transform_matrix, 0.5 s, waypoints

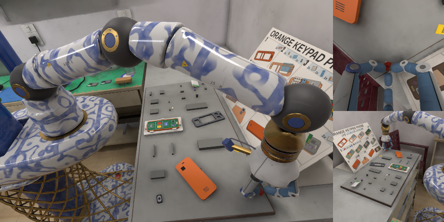R 587 -355 22, 0 0 -100, 97 25 0, 14, tips 0 -16 133, 13 8 132, -13 7 132. Base. Camera 373 -513 453, 8 77 -63, 97 -21 -12
matrix: -0.245 0.969 0.002 0.587 0.969 0.245 -0.001 -0.355 -0.002 0.002 -1.000 0.022; gripper: 0.014; thumb: 0.000 -0.016 0.133; index: 0.013 0.008 0.132; middle: -0.013 0.007 0.132
base: 0.000 0.000 0.000

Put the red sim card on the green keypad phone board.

gripper: 0.027; thumb: 0.000 -0.022 0.133; index: 0.019 0.011 0.132; middle: -0.019 0.010 0.132
